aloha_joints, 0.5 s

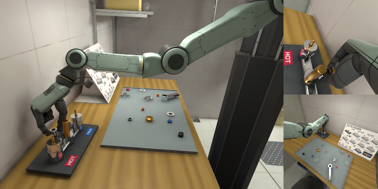R joints 40 51 43 25 -64 -41, 731 -428 72, 2 1 -100, 100 -7 2, 10, tips 20 34 149, 21 72 150, 8 54 75, -14 52 67. Torso joints 640. Base. Camera 896 143 456, -67 -62 -41, -69 72 5
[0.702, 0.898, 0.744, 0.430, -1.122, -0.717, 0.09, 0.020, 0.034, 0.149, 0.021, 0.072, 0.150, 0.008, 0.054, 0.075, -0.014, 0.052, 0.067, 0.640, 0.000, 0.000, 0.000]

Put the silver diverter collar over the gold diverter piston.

[0.702, 0.902, 0.717, 0.434, -1.102, -0.728, 0.00, 0.022, 0.042, 0.147, 0.022, 0.065, 0.149, 0.008, 0.054, 0.075, -0.014, 0.052, 0.067, 0.640, 0.000, 0.000, 0.000]
